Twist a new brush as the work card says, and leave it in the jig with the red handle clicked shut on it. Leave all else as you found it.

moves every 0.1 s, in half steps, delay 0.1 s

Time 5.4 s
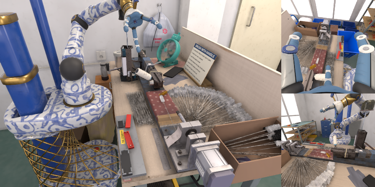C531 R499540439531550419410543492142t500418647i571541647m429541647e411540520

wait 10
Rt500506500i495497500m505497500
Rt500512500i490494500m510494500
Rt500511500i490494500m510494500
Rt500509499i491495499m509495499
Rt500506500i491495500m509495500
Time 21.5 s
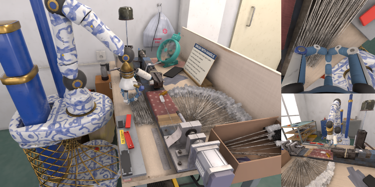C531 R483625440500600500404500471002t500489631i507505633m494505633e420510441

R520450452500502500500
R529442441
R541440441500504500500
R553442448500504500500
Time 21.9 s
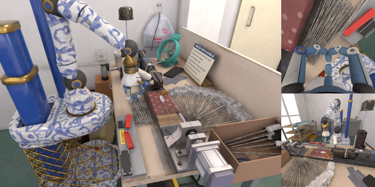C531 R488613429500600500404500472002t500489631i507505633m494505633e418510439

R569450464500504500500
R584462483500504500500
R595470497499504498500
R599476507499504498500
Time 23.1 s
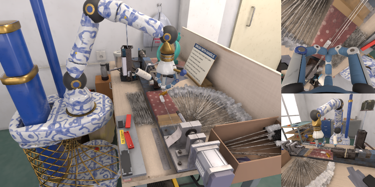C531 R527602434500600500402500478002t500489631i507505633m494505633e451517454

hold
hold
hold
R502502499499500506500
R502504499499502513500
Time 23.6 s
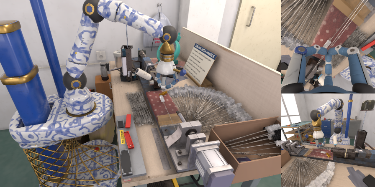C531 R527602434500600500402500478002t500489631i507505633m494505633e451517454

R502504499497502518500
R502504499498500520500
R502506499499502522500
R503506498497502521500
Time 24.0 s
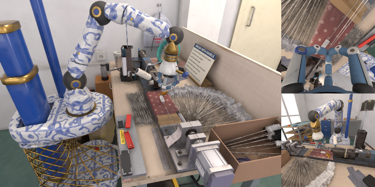C531 R527603433487599499403487479002t500489631i507505633m494505633e458521456

R503506501497500521500
R502506499498502520500
R502504499499502517500
R502502499499500513500
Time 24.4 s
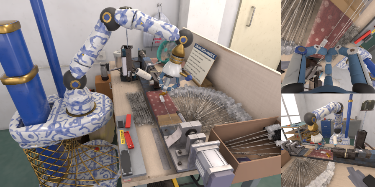C531 R527604433472596497406472481002t500489631i507505633m494505633e468528457

R500502500500500507500
R500502500
hold
hold
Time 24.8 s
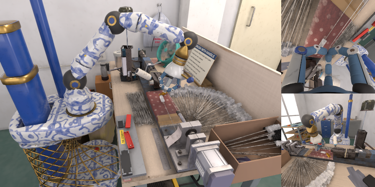C531 R527604433466594497408466481002t500489631i507505633m494505633e471530457

hold
R500502500
R500506500
R500510500
R498510501
R499508503
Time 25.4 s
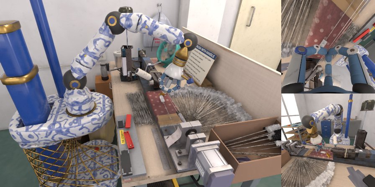C531 R527606433466594497408466481002t500489631i507505633m494505633e472531457

R499506503
R499504503
R500502504
R499502506
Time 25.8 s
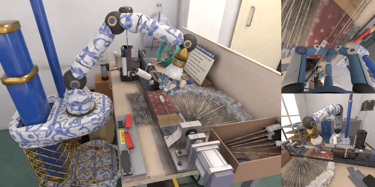C531 R527607434466594497408466481002t500489631i506505632m494505633e472531458

R499502506
hold
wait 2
R500500500t500501500i498497498m503497497
R500498500t500497501i503500499m498500499
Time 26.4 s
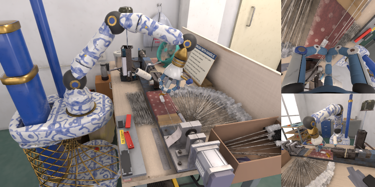C531 R527607435466594497408466481002t500489631i506505632m494505633e471531458

Rt500493501i508503500m492503499
Rt500492501i510504500m490505500
R500500500t500494501i508504501
R500496500
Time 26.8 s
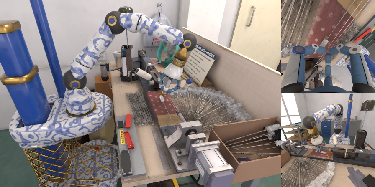C531 R527607435466594497408466481014t500483632i512507632m488507632e471531458

R501480502500496496500
R502464503502490492500m499500500
R497462511503482489500
R494470520504478488500
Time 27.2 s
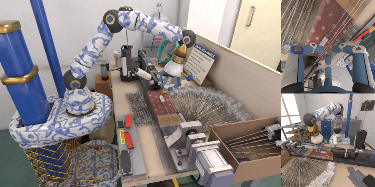C531 R527603435469595496408469478022t500480633i517509633m484510633e469529458

R490476530506474487500
R491478534505470485500
R488476538505470485500
R487476536505470485500
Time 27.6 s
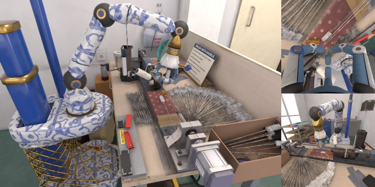C531 R526597441480598495411480458023t500480633i517510633m484509632e459522458

R487478536506468487500
R487478536506468487500
R489478535505470485500
R487478536505470485500
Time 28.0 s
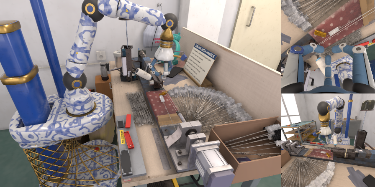C531 R523592449492600495423491437023t500480633i517510633m484509632e448516457

R487478536506470487500
R487478536506468487500
R485480536505468485500
R479484534503470486500
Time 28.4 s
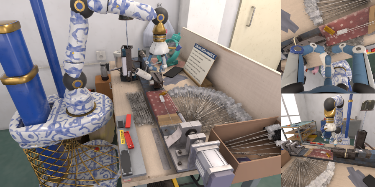C531 R521587457504600499440501420023t500480633i517510633m484509632e438513453

R471490537501468487500
R463496539500468488500
R460498542500468488500
R460498542497468488500
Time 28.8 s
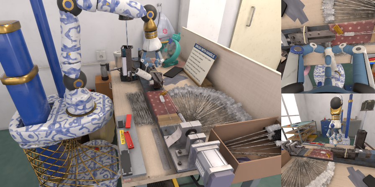C531 R515585466514599502462508408023t500480633i517510633m484509632e427510448

R459498540497470488500
R459498540498468489500
R460500534498468489500
R461504524497468488500
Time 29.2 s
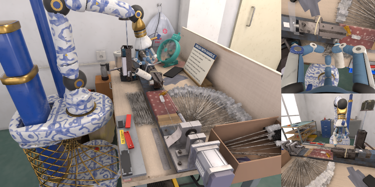C531 R506585475522597505486508401023t500480633i517510633m484509632e418510442

R461512501497468488500
R463520478497470488500e457510449
R470520471496476490500
R478516476496482493500
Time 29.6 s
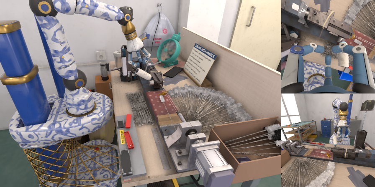C531 R498587476530595509512506401023t500480633i517510633m484509632e408511433

R489508486
R497502495499498498500
hold
hold
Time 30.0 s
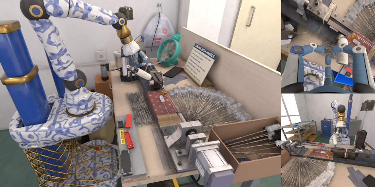C531 R495590473533594510520503402023t500480633i517510633m484509632e404513428

hold
R504496481501500502500
R509494461
R510496451
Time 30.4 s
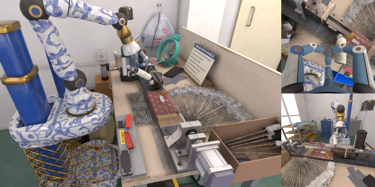C531 R496589470533594510520504402023t500480633i517510633m484509632e404513428

R510500449
R510506449500500500500
R511514450501500502500m500503501
R511522453m500504501e504502491
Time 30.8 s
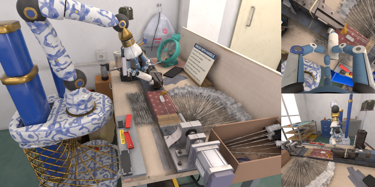C531 R498590459532594511520505402022t500480633i517510633m483507632e402513426

R512526455502500499500m500505502e505502490
R512536455m498510506
R514544458500500500500m496516509
R513546468m494519512
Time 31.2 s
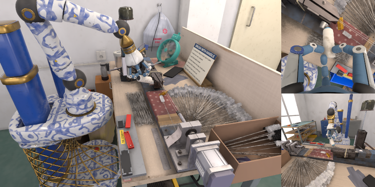C531 R499595450532594513520506402019t500480633i517510633m487496624e403514424

R512542478502500499500m492521513
R508528490m493519512
Rm496516507
Rm498509504
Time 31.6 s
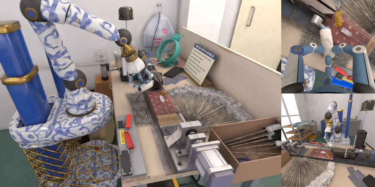C531 R500602446531594513520507402024t500480633i517510633m482512633e406513425

hold
R503500501t500498500i502502500m495507503
R501484506500498500500t500494500i505503500m490509502
R495466515499498503500i505503500
R476460534497500507500m496498499
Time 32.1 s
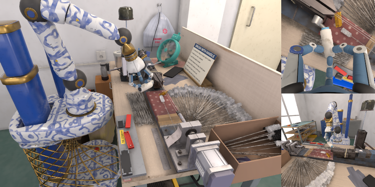C531 R500600447531594513520507402031t500478633i519511633m479519636e405513425

R459464552495502510500m501493497
R446470564493504516500m503492497e490502499
R439476571493504519500e498500501
R435482574492502517500e499498506
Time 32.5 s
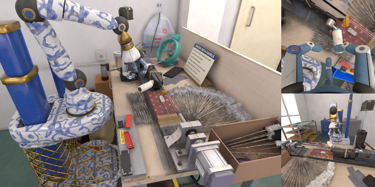C531 R492592457524597509518504402037t500474633i522513633m476515633e402514425

R431488574494502513500e498500504
R430496572497502511500e494502499
R428502569e494502494
R426508570e490504492
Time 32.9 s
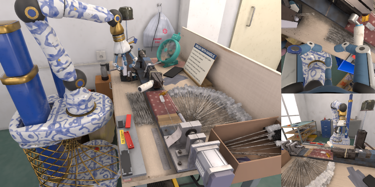C531 R477589472516599503516501401036t500474633i522513633m477513633e401514425

R425512568503500501500e491504494
R426512570e496502498
R427514572504500500500e502498503
R435516576509498499500e508496509
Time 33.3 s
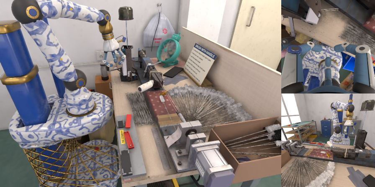C531 R461591487516599503516501401036t500474633i522513633m477513633e399515424

R443518578512498500500e514494515
R451522580514498500500
R458524580517498501500
R467520568515500502500
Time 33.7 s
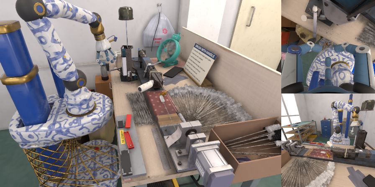C531 R448595505518598510517507402036t500474633i522513633m477513633e401513428

R477514550512500500500
R488508529507498500500
hold
R500500500503500501500
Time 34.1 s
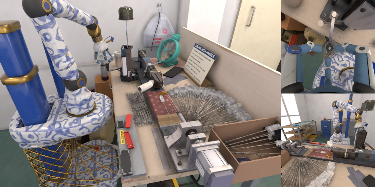C531 R443599516518597518517515403036t500474633i522513633m477513633e404512433

hold
hold
hold
R508508497499492498500t500504500i496497500m504498500
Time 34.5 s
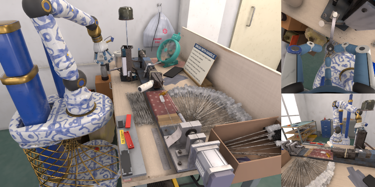C531 R443599516518597519517516403036t500474633i522513633m477513633e404512432

R514520496497482495500
R511528495496476493500t500504500i496497500m504498500
R503532498494474494500t500503500i495498500m504497500
R500526500495478496500t500503500i495498500m504497500
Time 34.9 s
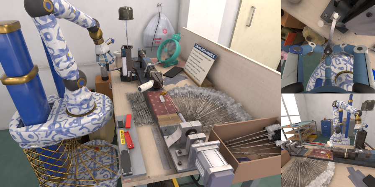C531 R445603515518597519529513405028t500478633i519510633m481511633e405511433

R500518500498486497500t500503500i495498500m504497500
R500508500t500504500i495497500m505498500
R500502500500498500500t500504500i500499500m505498500
Rt500500499i499499499m501500499
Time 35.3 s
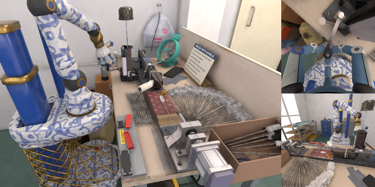C531 R445607515518597519540510409019t500481633i514508633m485508633e407511435

Rt500508494i487492490m512493491
Rt500516487i477487479m521488480
Ri478487480
R504498495500496496500t500515490i479488482
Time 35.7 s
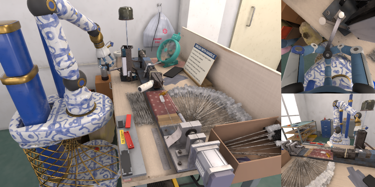C531 R445607515518597519540510409016t500483632i513507632m486508632e407511435

R506498491498492489500t500516489i478488480m522488480
R509498487497490488500t500518487i477487477m525487477
R510498486497490488500t500520485i474485474m527486474
R512498485497490488500t500521484i473485472m528485472
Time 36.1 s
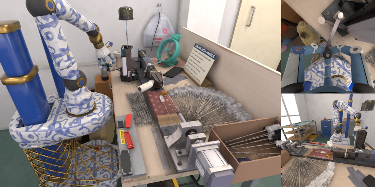C531 R446607514522596518545506411015t500483632i512507632m486507632e406511434

R512498485494490487500
R513498487493490488500i473485470m528486472
R515498486493492488500
R515498486494492487500
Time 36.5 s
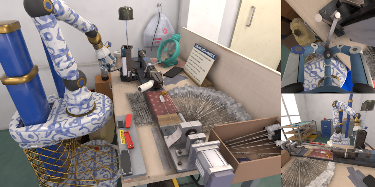C531 R448607512528595516553498415015t500483631i513507633m486507632e405512433

R516498488494492487500
R516498488492492486500t500520485i472484467
R516498488490492487500
R519500488488494489500
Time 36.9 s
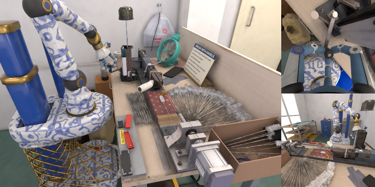C531 R450607509534593513558489420016t500483630i513508634m486507632e404512433

R519498488488494489500t500520487
R519498488488494489500
R519500488488494489500t500520488i471483465
R520500490486494490500
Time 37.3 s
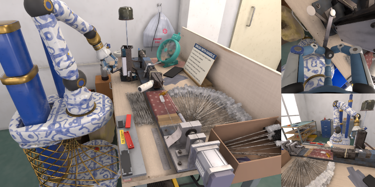C531 R453607508540592507562479425016t500483630i513508635m486508632e405511435

R520498490486494490500t500519490i471483464
R520498490486496490500
R520500490485496491500
R520500490486496492500t500519491i471483462
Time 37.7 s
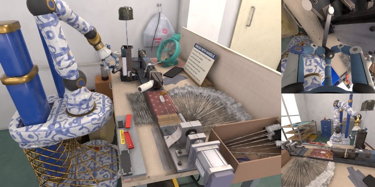C531 R455607506544590501565469431016t500483629i513508635m487508632e406511438

R518500491489496493500
R515498493493498493500t500518493
hold
hold
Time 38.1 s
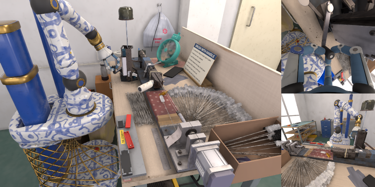C531 R457607505547588496567462436016t500483628i513509635m487508632e408510440

R505498497504504500500
R500498500510508501500t500518495i471483461m527485471
R497498499513510501500
R496500500514510503500e496502482
